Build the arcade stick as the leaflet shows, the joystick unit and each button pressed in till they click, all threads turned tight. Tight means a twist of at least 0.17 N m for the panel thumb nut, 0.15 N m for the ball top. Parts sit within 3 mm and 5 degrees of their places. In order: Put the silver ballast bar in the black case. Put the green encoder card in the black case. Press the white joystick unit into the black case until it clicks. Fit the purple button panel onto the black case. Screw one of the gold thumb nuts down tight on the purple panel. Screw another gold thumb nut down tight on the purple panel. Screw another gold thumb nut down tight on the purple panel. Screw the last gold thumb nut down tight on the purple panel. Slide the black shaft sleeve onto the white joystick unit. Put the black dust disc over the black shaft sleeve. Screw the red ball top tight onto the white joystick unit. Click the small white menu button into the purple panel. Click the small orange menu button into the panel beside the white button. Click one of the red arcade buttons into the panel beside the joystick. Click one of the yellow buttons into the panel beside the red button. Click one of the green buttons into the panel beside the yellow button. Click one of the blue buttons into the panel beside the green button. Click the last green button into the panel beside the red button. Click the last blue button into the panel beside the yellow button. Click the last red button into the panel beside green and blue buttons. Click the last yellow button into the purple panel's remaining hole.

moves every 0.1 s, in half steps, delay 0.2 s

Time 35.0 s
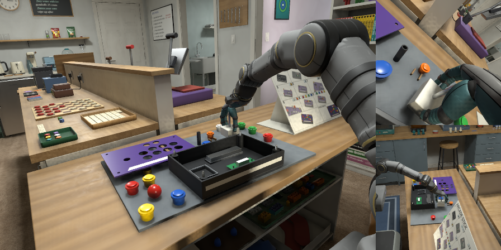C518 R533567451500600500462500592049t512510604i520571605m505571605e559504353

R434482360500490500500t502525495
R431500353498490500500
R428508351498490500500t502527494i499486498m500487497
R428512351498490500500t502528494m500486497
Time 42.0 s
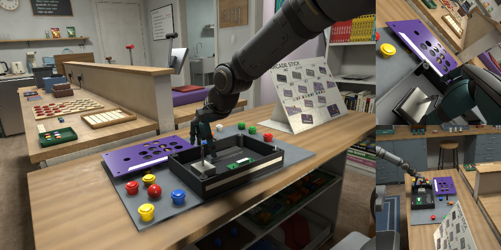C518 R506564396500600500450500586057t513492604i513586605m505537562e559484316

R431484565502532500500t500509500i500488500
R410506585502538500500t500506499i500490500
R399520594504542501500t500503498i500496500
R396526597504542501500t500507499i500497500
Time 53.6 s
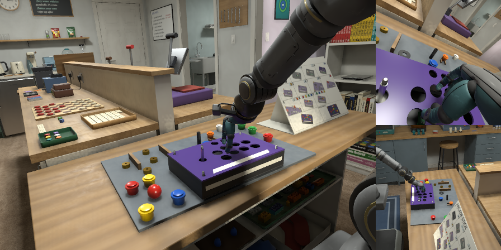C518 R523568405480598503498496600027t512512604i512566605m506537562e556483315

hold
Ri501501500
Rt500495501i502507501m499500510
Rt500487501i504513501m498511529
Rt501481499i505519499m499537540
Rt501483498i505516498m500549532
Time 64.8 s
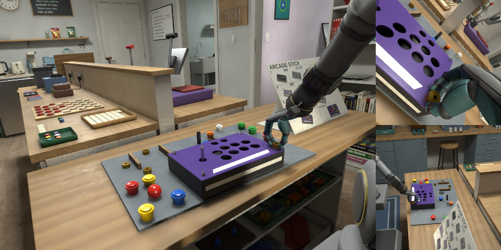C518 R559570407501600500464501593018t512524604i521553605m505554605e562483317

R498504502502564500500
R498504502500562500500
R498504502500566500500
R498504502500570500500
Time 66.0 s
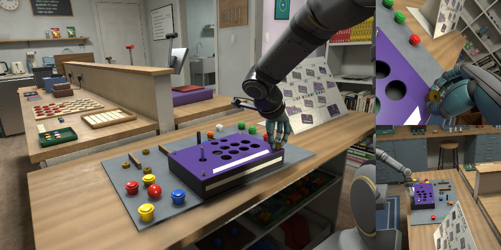C518 R559570407499600501590501543018t512524604i520554605m505555605e559487330

R500504500498634498500
R500504500498612498500t503508498i499495499m501497499
R500504500498576498500t501503499i499498499m500499499
R498504500498544498500t500499500i500501500m500501500
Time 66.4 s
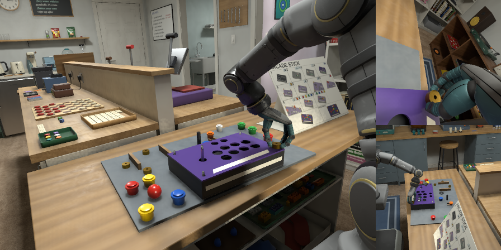C518 R559570407499600502597501475018t512524604i520554605m505555605e559494343

R500504500498520500500t500499500
Rt500498500i500501500m500502500
R500502500t500497500i500502500m500502500
Rt500495500i500504500m500504500
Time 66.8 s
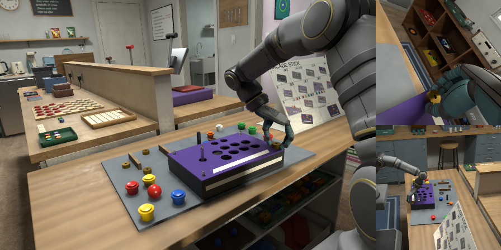C518 R559571407500600501583500444021t512522604i520556606m505556605e558499349

Rt500497500i500504500m500503500
Ri500504500
R500502500500494500500t501499500i500502500
R500502500500484500500
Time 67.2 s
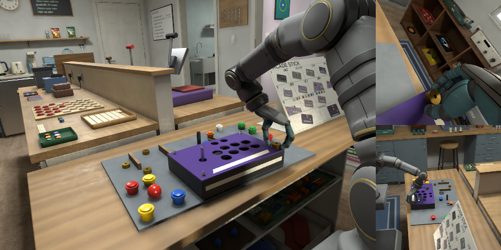C518 R559571407500600501583500443028t512518604i520559606m505560605e558499349

R500502500500466500500m500501500
R500502502500442500500
R500502500500416498500
R500500500500390498500
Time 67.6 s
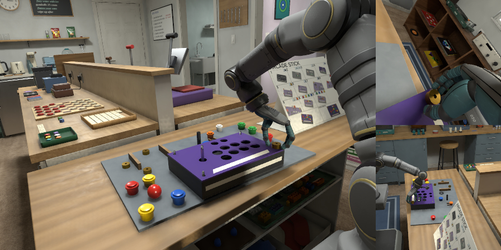C518 R559571407500600501588500452030t512518604i520561606m505560605e558497347

R500500500500372498500
R500502500500360498500
R500502500500358500500
R500502498500358500500
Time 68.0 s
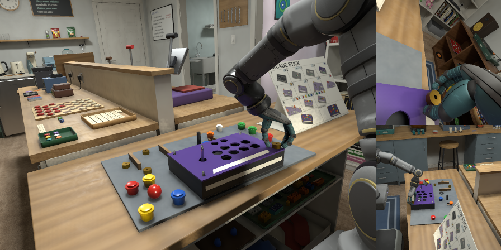C518 R559570407500600500600500499030t512518604i520561606m505561605e558491338

R500502498500366500500
R500502498500376500500
R500502500500392500500
R500502502502408500500
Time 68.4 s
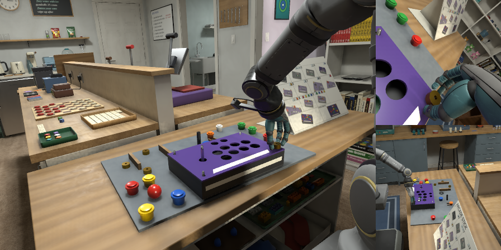C518 R559571407500600500566500575030t512518604i520561606m505561605e559484319

R503502504502422500500
R503502504502430500500
R503502504502434500500
R503502504502436500500
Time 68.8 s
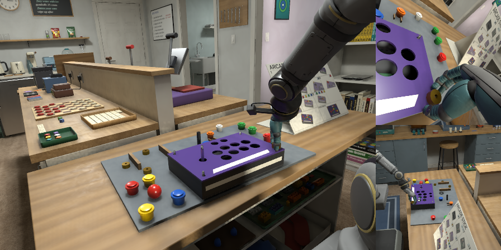C518 R559571406500600499521501598030t512518604i520561606m505561605e560483314

R501502504502432500500
R499502504502424500500
R499500504502412502500
R497500505502402502500
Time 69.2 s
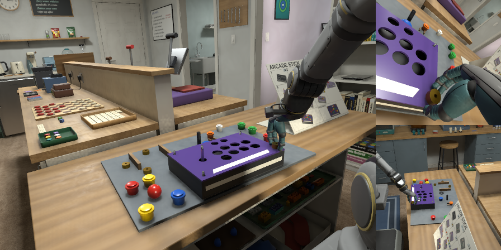C518 R559571406501600499491501600030t512518604i520561606m505561605e561483315

R499500504502390502500
R499502504502378502500e549524567
R500502502502366502500
R502502502500358502500
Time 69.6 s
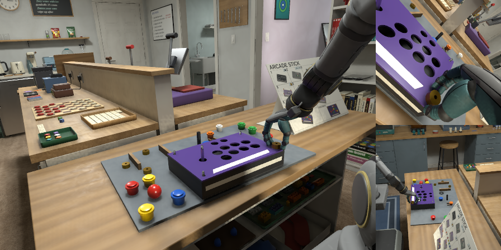C518 R559570407501600500438501578030t512518604i520561606m505561605e566485324

R502502500500356500500
R502504500500356500500i500499500
R502504500498368498500t500505500i500494500m500496500
R502504500498386498500
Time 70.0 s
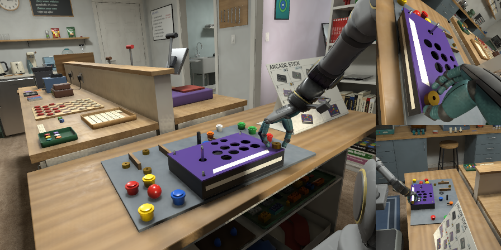C518 R559570407500600501401500514030t512518604i520561606m505561605e574493338

R502504500498418498500i500494500m500496500
R500504500t500504500m500496500
R500502500500478500500t500502499i499497499m500499500
R500502500500494500500t501506498i499496498m500499499
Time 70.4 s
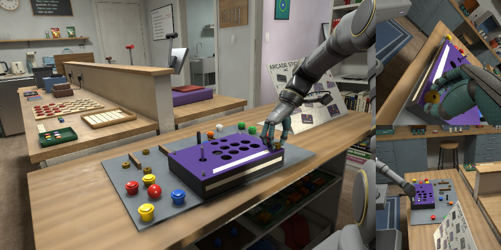C518 R559570407500600501410501456022t513522604i521556606m505557605e576500348

R498502500500516500500t500503499i499497499
R498502500500546500500t500503499
R498502500500580500500
R498502500500610500500t500504499
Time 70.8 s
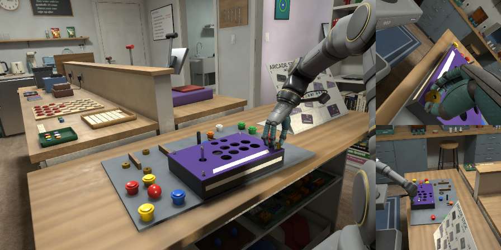C518 R559571407500600501412500452020t513523604i520555605m505556604e576501348

R500502502500630502500t501505499
R500502500500642502500t502506499i500497499m500499500
R500502500500644502500t503507499
R500502498500644500500t503509499i499496499m500498500
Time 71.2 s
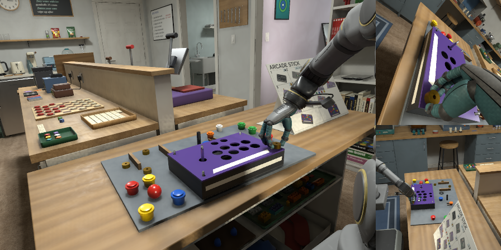C518 R559571407501600500400501510020t511522604i520554605m505555604e573491335

R500502498500634500500t503510498
R500502498502622502500t503511498i499495499m500498500
R500502498502608502500
R500502498502598500500i499493498m500497499
